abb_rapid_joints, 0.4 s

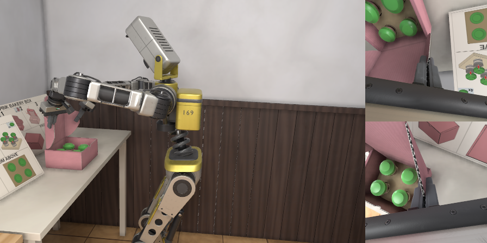R joints 82 58 -83 107 73 -57 22, 533 -194 183, 51 30 -81, 52 -86 0, 2. L joints 106 28 -105 89 -86 61 27, 551 63 218, 34 -23 -91, 57 82 0, 2. Torso joints 413. Base. Camera -85 1388 602, 3 -97 -24, -100 -4 4
T_ROB_R: MoveAbsJ [81.9,57.6,-82.8,107.3,73.0,-57.4,21.9], vmax, fine, tool0;
T_ROB_R: g_MoveTo 2.2;
T_ROB_L: MoveAbsJ [106.1,28.0,-105.2,88.9,-86.4,60.9,26.6], vmax, fine, tool0;
T_ROB_L: g_MoveTo 2.0;
Set_torso [413.4];
Set_base [0.0,0.0,0.0];

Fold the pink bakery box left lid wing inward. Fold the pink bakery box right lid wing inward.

T_ROB_R: MoveAbsJ [80.6,53.8,-83.9,116.1,53.2,-66.5,54.0], vmax, fine, tool0;
T_ROB_R: g_MoveTo 0.1;
T_ROB_L: MoveAbsJ [109.3,24.4,-108.7,95.6,-96.6,62.3,56.5], vmax, fine, tool0;
T_ROB_L: g_MoveTo 0.0;
